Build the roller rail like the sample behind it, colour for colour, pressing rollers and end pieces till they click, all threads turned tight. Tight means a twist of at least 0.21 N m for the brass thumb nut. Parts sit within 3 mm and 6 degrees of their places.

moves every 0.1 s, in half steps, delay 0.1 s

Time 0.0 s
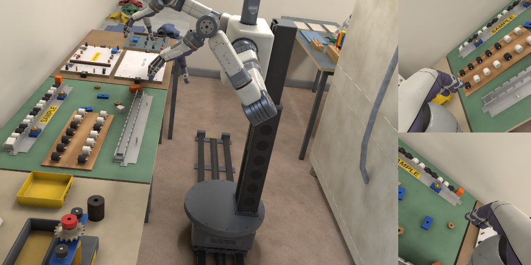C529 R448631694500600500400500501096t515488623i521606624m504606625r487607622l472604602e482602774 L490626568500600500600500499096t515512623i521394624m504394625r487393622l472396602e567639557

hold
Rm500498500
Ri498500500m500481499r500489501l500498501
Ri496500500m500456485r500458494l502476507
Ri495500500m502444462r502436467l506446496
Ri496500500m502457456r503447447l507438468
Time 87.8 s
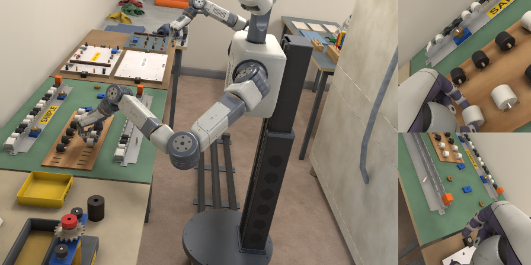C529 R491648739500600500423500437025t515519624i515575625m506543574r490540566l479539559e583629767 L422696574500600500600500500011t515472625i515436626m506457574r490459566l478461559e507665519

Lt500494498i501507498m500500499r500500499
Lt501488496i502511496m500500497r500500497l500500497
Lt501484496i502514496l501500497
L500498500m500500497r500500497
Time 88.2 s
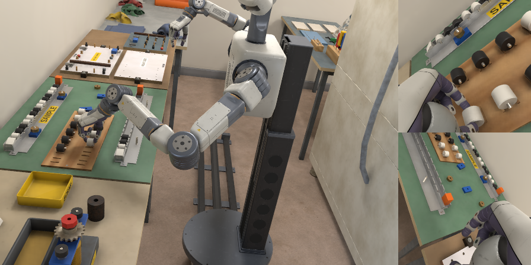C529 R491648739500600500423500437025t515519624i515575625m506543574r490540566l479539559e583629767 L422696574500600500600500500009t515471624i516437625m506456572r490460564l478461557e507665519

L502484502m500500497r500500497l501499498
L507464505i502514495m500500497l501499498e491482495
L527456521t501487496m500500497r500500497l500500498
L556466543m500500497r500500497l500500498
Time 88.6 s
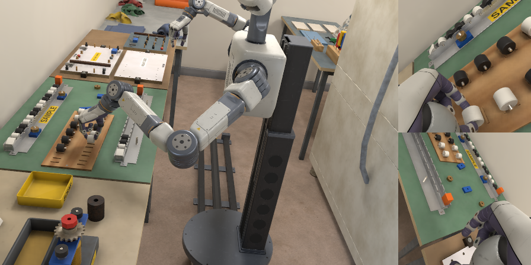C529 R491648739500600500423500437025t515519624i515575625m506543574r490540566l479539559e583629767 L424690575500600500600500500009t515471624i515437625m506456568r490460561l479460555e506663518

L576482561
L585494568t501486496m500500497r500499497l500499498
L586498570
L585500568m500500497l500499498
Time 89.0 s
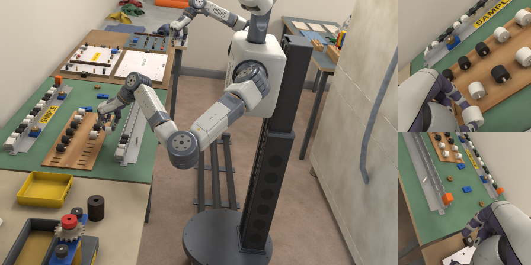C529 R491648739500600500423500437025t515519624i515575625m506543574r490540566l479539559e583629767 L441688588499600500600501500009t515471624i515437625m506456565r490459557l479459552e507666520

L570508556m500499498r499499499
L545518537
L522518517
L509510507r500499499
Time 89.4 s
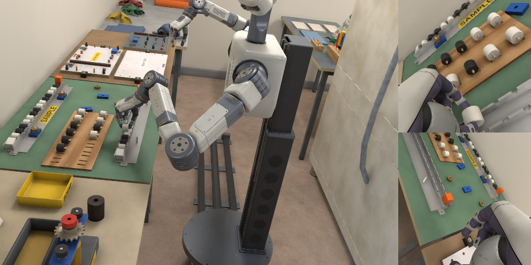C529 R491648739500600500423500437025t515519624i515575625m506543574r490540566l479539559e583629767 L451690597500600500600500500010t515471624i515437625m506455563r490458557l478459551e506670524

hold
hold
hold
L498506500
L498514500
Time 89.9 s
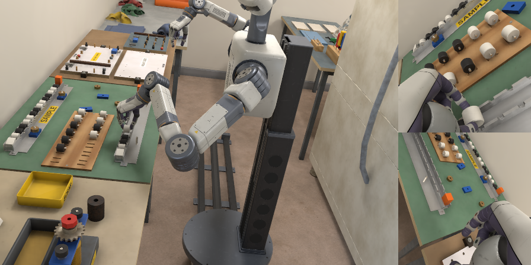C529 R491648739500600500423500437025t515519624i515575625m506543574r490540566l479539559e583629767 L452691597500600500600500500010t515471624i515437625m506455563r490458556l478459551e507670524

L498520500
L500522500e505502495
L500520500
L500514500
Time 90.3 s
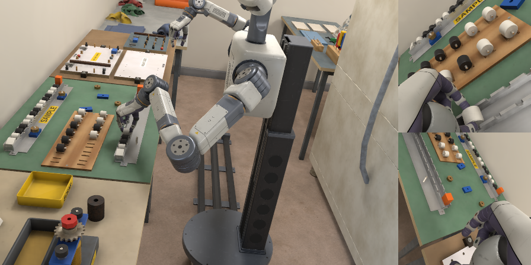C529 R491648739500600500423500437025t515519624i515575625m506543574r490540566l479539559e583629767 L451695597500600500600500500010t515471624i515437625m506455563r490458556l478459551e508671523

L500508500
hold
hold
Lt501493498i501507498
L500496500t500501500i500501500
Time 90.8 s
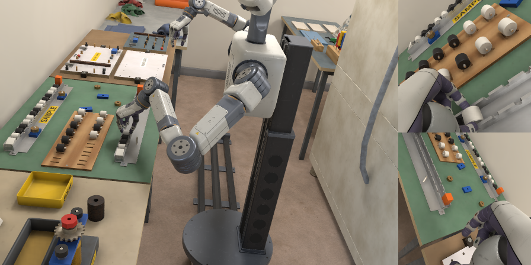C529 R491648739500600500423500437025t515519624i515575625m506543574r490540566l479539559e583629767 L451696597500600500600500500010t515471624i515437625m506455563r490458556l478459551e508672523

L498486498t500502500i500498500
L494474499t500504500i500496500
L484474500t500506500i500493500m500500502r500501502l500501501
L478482501i500493500m500501505r500503503l501503503
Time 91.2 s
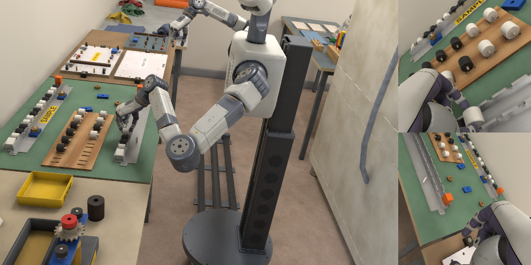C529 R491648739500600500423500437025t515519624i515575625m506543574r490540566l479539559e583629767 L450692597500600500600500500016t515475624i515433625m506455563r490458556l478459551e506670524

L474494501t500503500i500496500m500500506r500502506l500502505
L476502499m500500506r500501504
L486508500t500499500m500500506r500500503l500500502
L498514500m500501504r500500502l500499503
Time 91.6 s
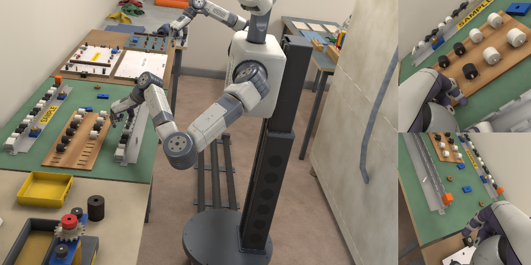C529 R491648739500600500423500437025t515519624i515575625m506543574r490540566l479539559e583629767 L446692597500600500600500500021t515478624i515429625m506456571r490460562l478461556e505670525

L502520500m500501503r500500502
L502526500r500500502
L500534498m500500501r500500502l501500502
L500542498r500500502
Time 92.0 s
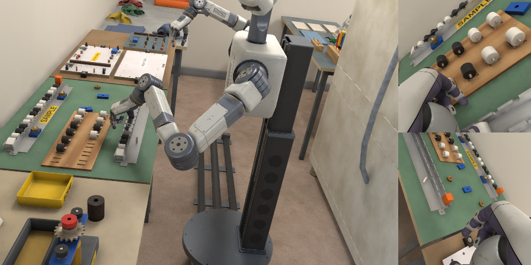C529 R492648739500600500423500437025t515519624i515575625m506543574r490540566l479539559e583629767 L446693597499600500600501500019t514477624i515429625m507457573r490460564l478460558e506671525

L499542496t501501501r500500502
hold
Lt502502502
hold
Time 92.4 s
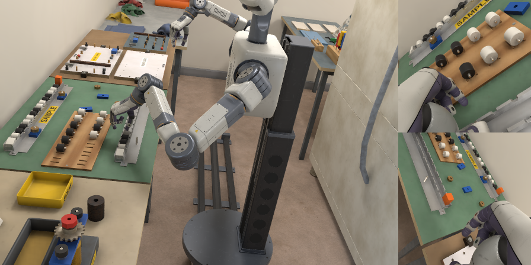C529 R492648739500600500423500437025t515519624i515575625m506543574r490540566l479539559e583629767 L446693598500600501600500500019t514477623i515429625m507457574r490460566l479460560e505671525

L497538494t502510502i500492500
L495518495t503513502
L489496491t503514502
L459484483t502515502
L430478473t500511501e482472498
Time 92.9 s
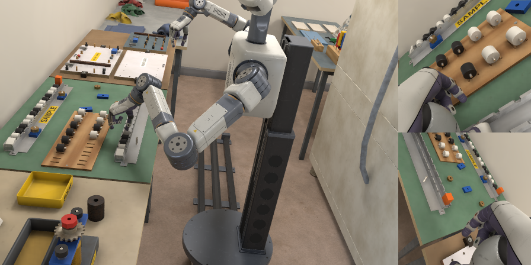C529 R491648739500600500423500437025t515519624i515575625m506543574r490540566l479539559e583629767 L444693596502600500600498500032t517486625i515421625m507457574r490460566l479460560e504670525

L409482467t499499499
L405492466t498495499
L426506473t498494499
L453514482
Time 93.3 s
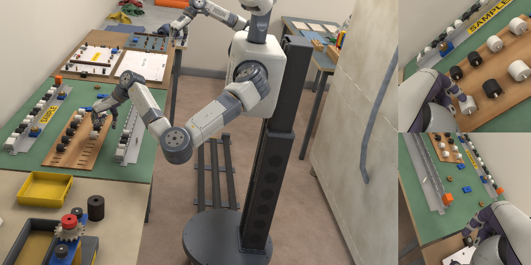C529 R491648739500600500423500437025t515519624i515575625m506543574r490540566l479539559e583629767 L426690590501600500600499500034t516488625i515421625m507457574r490460566l479460560e500665527

L479512491
Lt500499500
hold
hold
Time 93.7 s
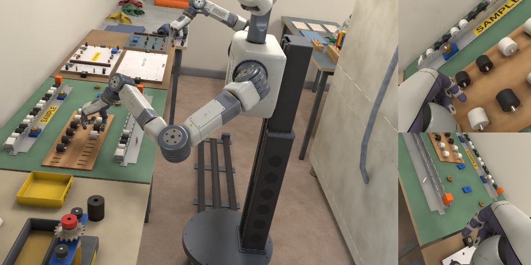C529 R491648739500600500423500437025t515519624i515575625m506543574r490540566l479539559e583629767 L422692588500600500600500500032t515486625i515421625m507457574r490460566l479460560e500665527

L500514502t500495500i500505500
L502524502
L502524500t500495500i500505500
L500512498t500496500i500505500
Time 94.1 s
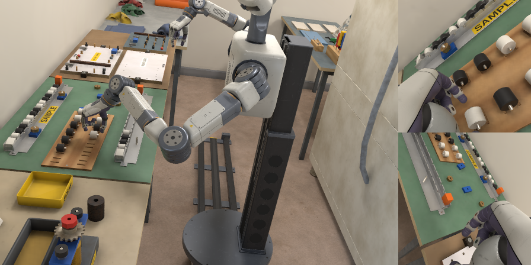C529 R491648739500600500423500437025t515519624i515575625m506543574r490540566l479539559e583629767 L422695589500600500600500500026t515482625i515425625m507457574r490460566l479460560e501667528

Lt500496500i500505500
L500502500t500496500i500505500
Lt500495500i500505500
Lt500495500i500505500
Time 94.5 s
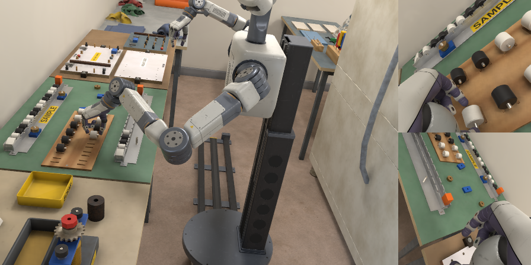C529 R491648739500600500423500437025t515519624i515575625m506543574r490540566l479539559e583629767 L422696588500600500600500500019t515478625i515430625m507457574r490460566l479460560e501667527

Lt500495500i500505500
Lt500495500i500505500
Lt500495500i500505500
Lt500495500i500506500
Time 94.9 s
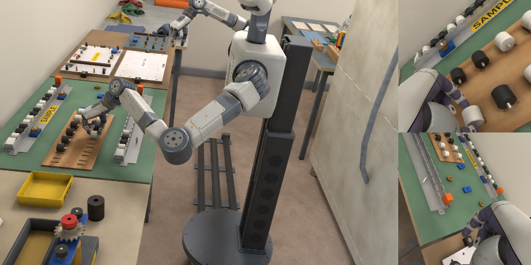C529 R491648739500600500423500437025t515519624i515575625m506543574r490540566l479539559e583629767 L422696588500600500600500500011t515473625i515435626m507457574r490460566l479460560e501667527

Lt500496499i500504499
L500500500t500491497i501509497m500500498r500499498l500500498
Lt501485495i502514495m500500497r500500497
Li502515495l501500497
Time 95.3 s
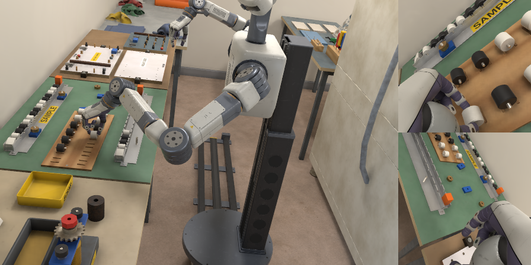C529 R491648739500600500423500437025t515519624i515575625m506543574r490540566l479539559e583629767 L422696588500600500600500500010t515472625i515436626m507457573r490460565l479460559e501667527

Lt502485496i503516495m500500497r500500497
L502484502m500500497r500500497l501499498
L507464505t501485496m500500497l500500498
L529458518m500500497r500500497l500500498
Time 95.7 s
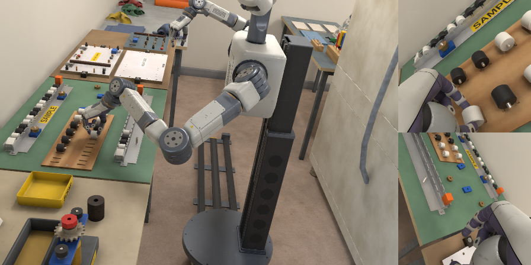C529 R491648739500600500423500437025t515519624i515575625m506543574r490540566l479539559e583629767 L422694589500600500600500500009t515471624i516436626m507456569r490460561l479460556e500666527

L557468535
L579482546m500500497r500499497l500499498e504506499
L587494551e504510503
L588500553t502485496m500500497r500499498l500499498
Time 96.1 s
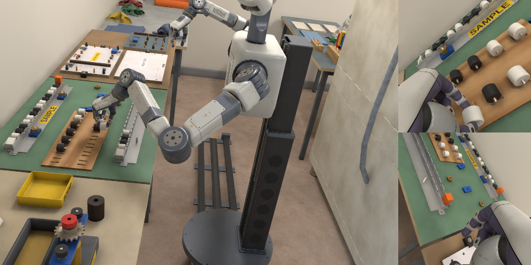C529 R491648739500600500423500437025t515519624i515575625m506543574r490540566l479539559e583629767 L434688596499600500600501500009t515471624i516437626m507456566r490459559l479460553e501667528

L586502553
L568506542
L544516525m500499499r499499499l500499499
L520516514
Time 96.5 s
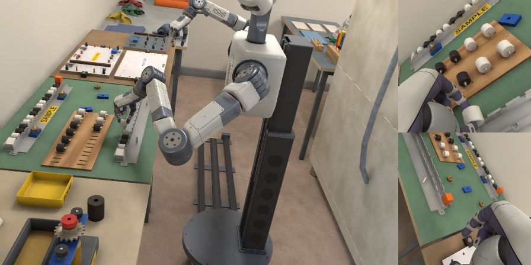C529 R491648739500600500423500437025t515519624i515575625m506543574r490540566l479539559e583629767 L450689605499600500600501500009t515471624i516437626m507456564r490459557l478459552e501671531

L507508505
L500502500r500499499
hold
hold
hold
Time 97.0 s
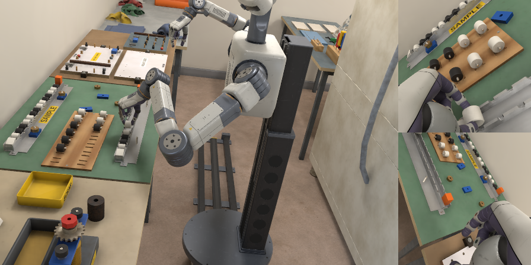C529 R491648739500600500423500437025t515519624i515575625m506543574r490540566l479539559e583629767 L452691606500600500600500500009t515471624i516437626m507455563r490458556l478458551e501672531

L500506498501498504500
L502514498499496508500
L502520500499496508500
L502522502501498504500
L500520500
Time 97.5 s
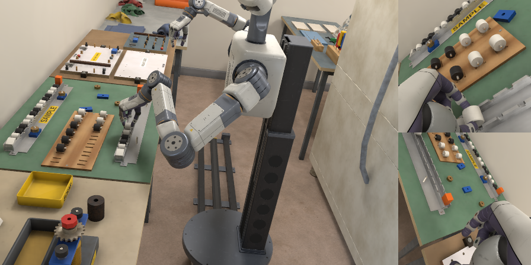C529 R491648739500600500423500437025t515519624i515575625m506543574r490540566l479539559e583629767 L452694606496600500600504502009t515471624i516437626m507455563r490458556l478458551e503673531

L500516500
L500508500
hold
hold
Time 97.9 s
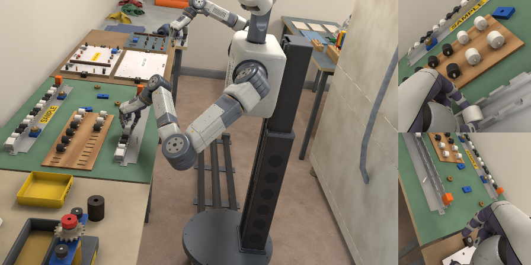C529 R491648739500600500423500437025t515519624i515575625m506543574r490540566l479539559e583629767 L452696606496600500600504502009t515470624i516437626m507455563r490458556l478458551e504674531

Lt501493498i500508498
L500498500t500501500i500501500
L498486500t500502500i500498500
L492472499t500504500i501496500
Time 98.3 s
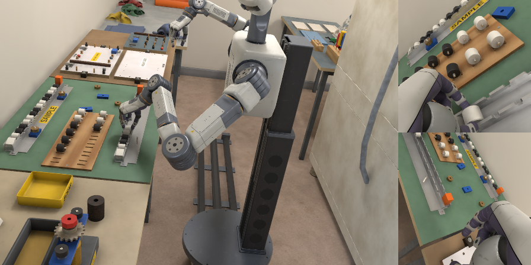C529 R491648739500600500423500437025t515519624i515575625m506543574r490540566l479539559e583629767 L452695606496600500600504502012t515472624i516436626m507455563r490458556l478458551e504674531

L484472500500502498500t500507500i500492500m500500502r500501502l500501501
L476482501499504494500m500500506r500503503l501502505
L472496502501504494500t500503500m500502507r500502506l500501503
L474504499501504496500i500499499m499501507r500501504l501502505
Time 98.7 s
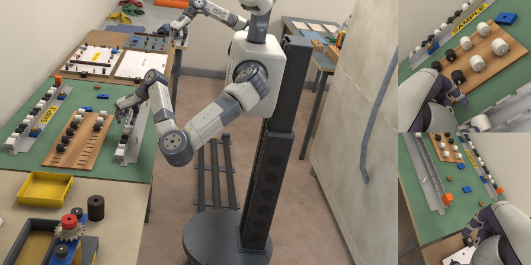C529 R491648739500600500423500437025t515519624i515575625m506543574r490540566l479539559e583629767 L448691606499600500600501500021t515478624i516428626m507456568r490460559l478460555e501672532

L486510498500502498500m499500505r500500503l500501504
L496512501m500500504r500500502e499498496
L502520502i499500500m500500502r500500502
L502524500r500500502l501500501
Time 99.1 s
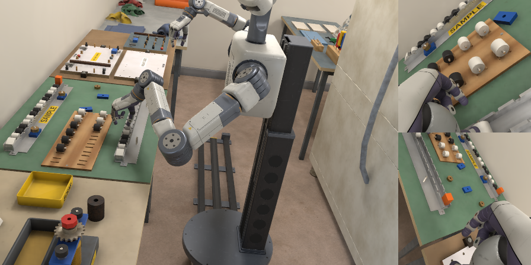C529 R491648739500600500423500437025t515519624i515575625m506543574r490540566l479539559e583629767 L446693606499600500600501499020t515478624i516428625m506457574r490460563l478461558e501671532

L502534498m500500501r500500502l501500501
L499542496i500501500r500500502
L498544496r500500502
hold
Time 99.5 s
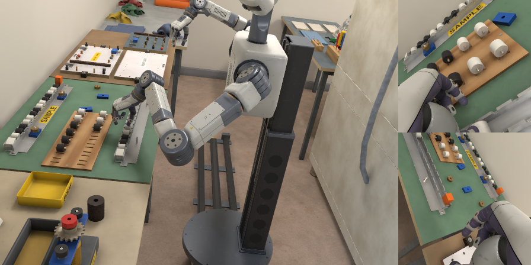C529 R492648739500600500423500437025t515519624i515575625m506543574r490540566l479539559e583629767 L446693606499600501600501499019t514477623i515428625m506457574r490460565l479461559e501672532

Lt501501502
hold
L499538494t502510502i500492500
L497516492t502512502
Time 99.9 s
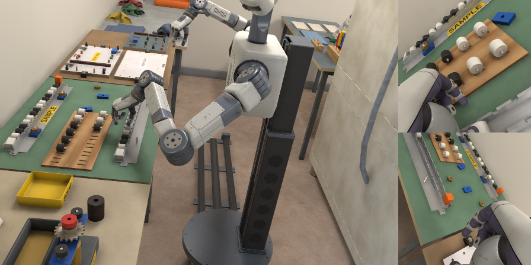C529 R492648739500600500423500437025t515519624i515575625m506543574r490540566l479539559e583629767 L446693606500600501600500499019t514477624i515427625m506457574r490460566l479461559e501672532

L488492485t502514502
L465478462t501515501
L439472435t499508500
L423482417t499499499
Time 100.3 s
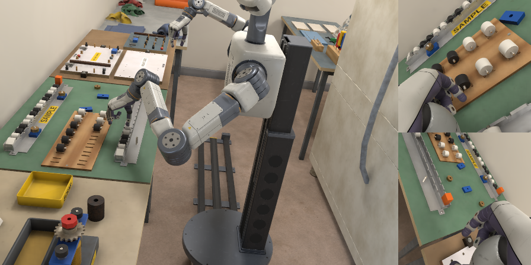C529 R491648739500600500423500437025t515519624i515575625m506543574r490540566l479539559e583629767 L439690599500600500600500499037t516491625i515421625m506457574r490460566l479461559e501669529

L416494414t499495499
L414500414e506472469
L414500414
L416498414
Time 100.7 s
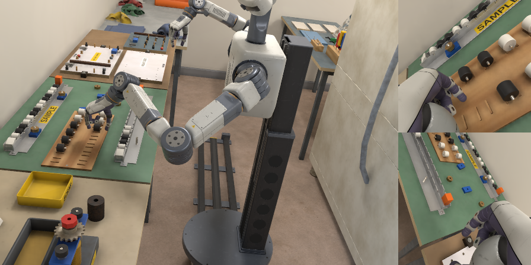C529 R491648739500600500423500437025t515519624i515575625m506543574r490540566l479539559e583629767 L422689582500600500600500499032t515486624i515420625m506457574r490460566l479461559e502663523

L416500414
L416500412
L419504418
L440512439
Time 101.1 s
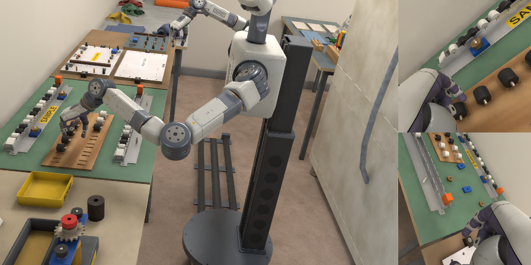C529 R491648739500600500423500437025t515519624i515575625m506543574r490540566l479539559e583629767 L404689564500600500600500499032t515486624i515420625m506457574r490460566l479461559e499659523

L463520462
L484516486
L494506497
hold
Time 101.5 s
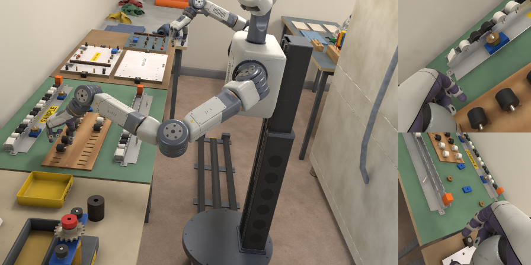C529 R491648739500600500423500437025t515519624i515575625m506543574r490540566l479539559e583629767 L399692559500600500600500499032t515486624i515420625m506457574r490460566l479461559e498659525

hold
L502512500t500496500i500505500
L502524500500498500500
L500522500t500496500i500505500
L500512502t500496500i500505500
